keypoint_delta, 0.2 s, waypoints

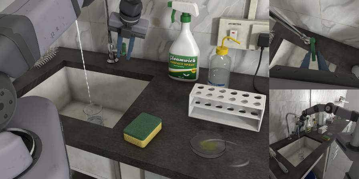R -66 421 936, -19 91 37, 96 26 -13, 26. Camera 1346, -3 53 85, 100 6 0

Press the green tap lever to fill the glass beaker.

R503500501506502502497499502
